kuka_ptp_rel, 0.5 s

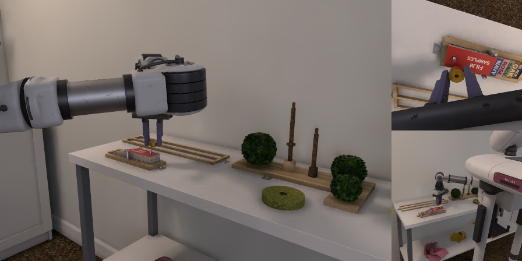R joints 46 94 -85 105 -85 94 -148, 728 54 849, -1 0 -100, -45 90 0, 27. Torso joints 538. Base. Camera 46 -623 1105, 78 59 -23, 61 -80 0

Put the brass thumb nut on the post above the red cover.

PTP_REL {A1 2.56, A2 -0.63, A3 0.12, A4 3.53, A5 0.05, A6 0.03, A7 -7.03}
GRIP(0.0)
